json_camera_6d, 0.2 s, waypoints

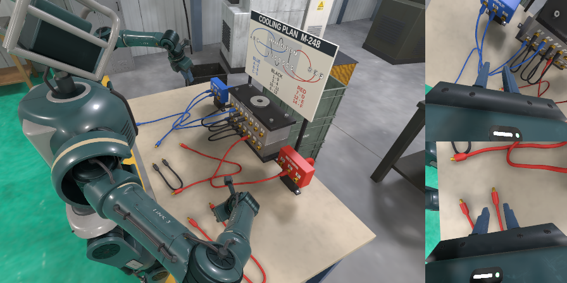R 28 242 847, -31 31 90, 85 -35 41, 31. L -114 -301 1112, 27 49 83, 71 48 -51, 28. Base. Camera 808, 1 -75 -67
{"right": {"position": [0.028, 0.242, 0.847], "rotation": [-0.437, -0.887, 0.151, 0.845, -0.348, 0.406], "gripper": 0.031}, "left": {"position": [-0.114, -0.301, 1.112], "rotation": [0.652, -0.725, 0.221, 0.710, 0.482, -0.513], "gripper": 0.028}, "base": [0.000, 0.000, 0.000]}

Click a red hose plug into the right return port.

{"right": {"position": [0.021, 0.245, 0.861], "rotation": [-0.435, -0.888, 0.150, 0.845, -0.345, 0.409], "gripper": 0.031}, "left": {"position": [-0.114, -0.301, 1.112], "rotation": [0.652, -0.725, 0.221, 0.710, 0.482, -0.513], "gripper": 0.028}, "base": [0.000, 0.000, 0.000]}
